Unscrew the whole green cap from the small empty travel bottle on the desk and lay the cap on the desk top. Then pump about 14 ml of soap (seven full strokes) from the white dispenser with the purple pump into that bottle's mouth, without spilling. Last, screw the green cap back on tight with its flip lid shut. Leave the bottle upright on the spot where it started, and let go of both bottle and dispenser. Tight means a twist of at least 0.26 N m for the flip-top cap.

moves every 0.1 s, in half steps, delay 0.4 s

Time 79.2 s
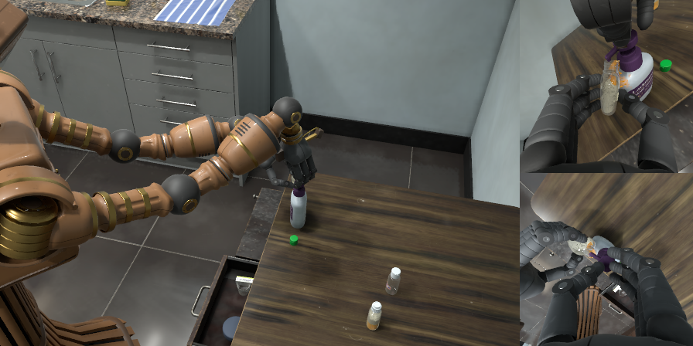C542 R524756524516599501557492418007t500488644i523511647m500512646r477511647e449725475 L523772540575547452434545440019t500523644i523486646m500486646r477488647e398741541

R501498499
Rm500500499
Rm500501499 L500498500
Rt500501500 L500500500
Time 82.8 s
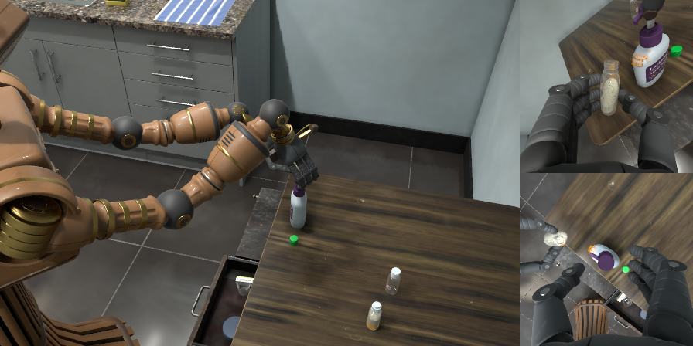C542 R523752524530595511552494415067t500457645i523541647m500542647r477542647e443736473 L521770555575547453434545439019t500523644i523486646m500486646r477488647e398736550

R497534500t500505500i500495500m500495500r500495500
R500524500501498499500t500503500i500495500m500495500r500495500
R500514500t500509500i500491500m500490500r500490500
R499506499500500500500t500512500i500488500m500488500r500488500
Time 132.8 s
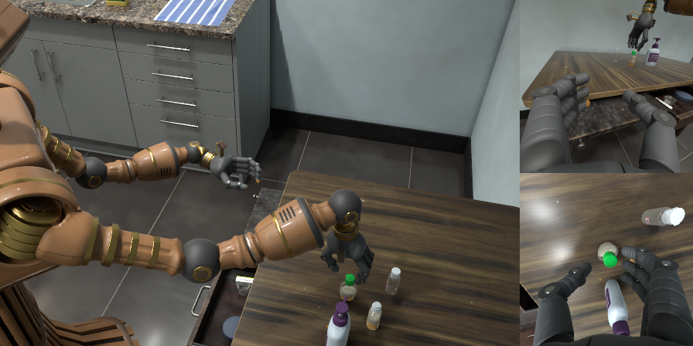C542 R551770455514599501593487465048t500467645i523532647m500533647r477532646e463733432 L488784551581500441441498419051t500535645i523467646m500467646r477467647e366770545

R462456539507500482500
R471470524506502489500
R479480513504502493500 L499498499
hold
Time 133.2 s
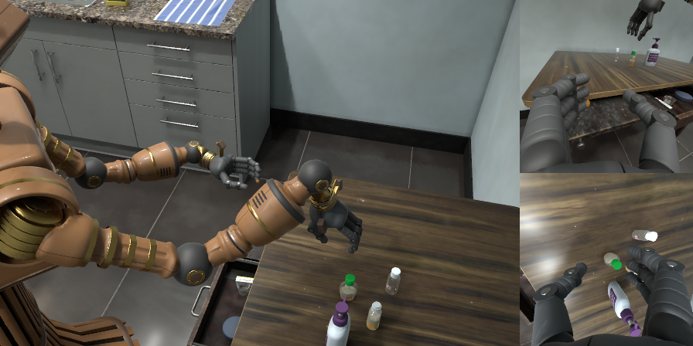C542 R544755468533594503589470465059t500461645i523538646m500538647r477538646e458742436 L487784552581500441441498419051t500535645i523467646m500467646r477467647e366770545

R499498504 L500500503
R501500504
hold
R500498500
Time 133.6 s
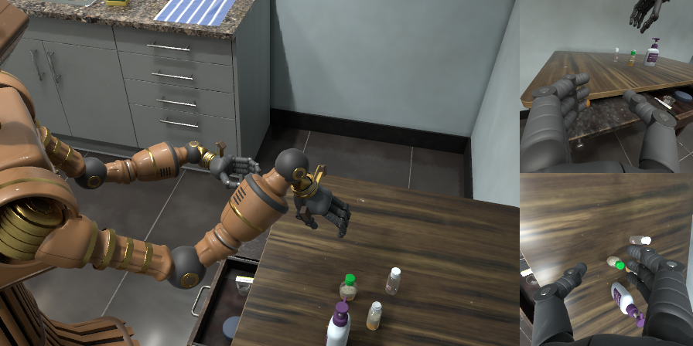C542 R538749473541591506586464463059t500461645i523538646m500538647r477538646e453747438 L487784551581500441441498419051t500535645i523467646m500467646r477467647e366770545

hold
hold
R500500497
hold
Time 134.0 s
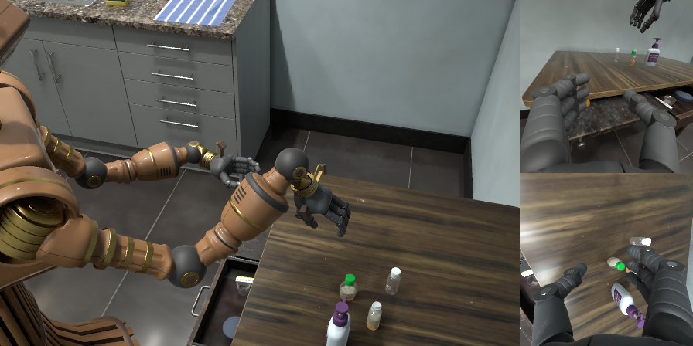C542 R539749473541591506586464463059t500461645i523538646m500538647r477538646e453747438 L487784552581500441441498419051t500535645i523467646m500467646r477467647e366770545

hold
hold
L500500500
hold
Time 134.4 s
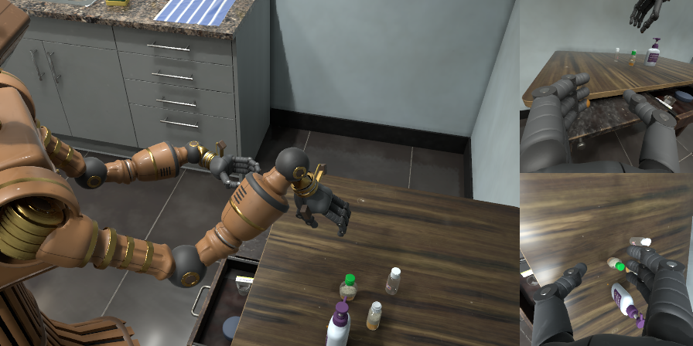C542 R539749473541591506586464463059t500461645i523538646m500538647r477538646e453747438 L487784551581500441441498419051t500535645i523467646m500467646r477467647e366770545

hold
hold
hold
hold
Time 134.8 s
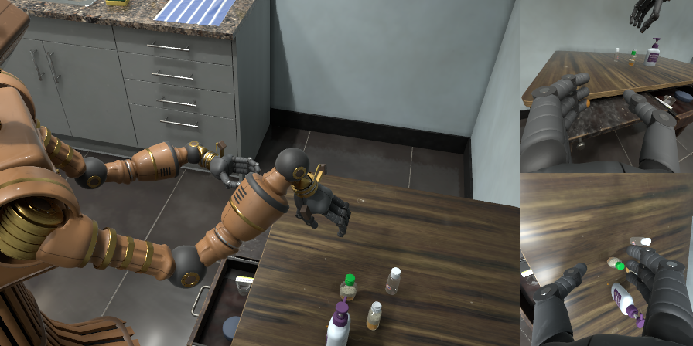C542 R539749473541591506586464463059t500461645i523538646m500538647r477538646e453747438 L487784551581500441441498419051t500535645i523467646m500467646r477467647e366770545

hold
hold
hold
hold
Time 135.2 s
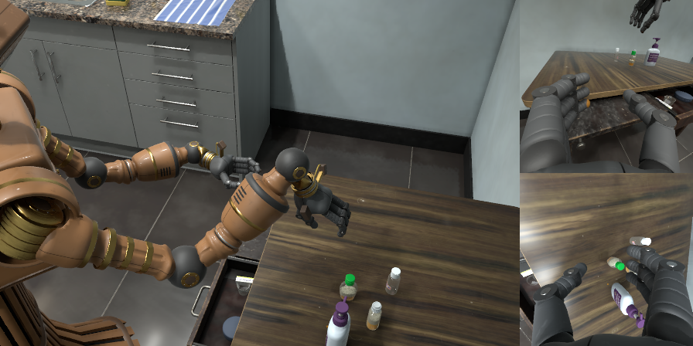C542 R539749473541591506586464463059t500461645i523538646m500538647r477538646e453747438 L487784551581500441441498419051t500535645i523467646m500467646r477467647e366770545

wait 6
R497498500
R500500500
R501500499
hold
R499498499
hold
hold
R499500501
done
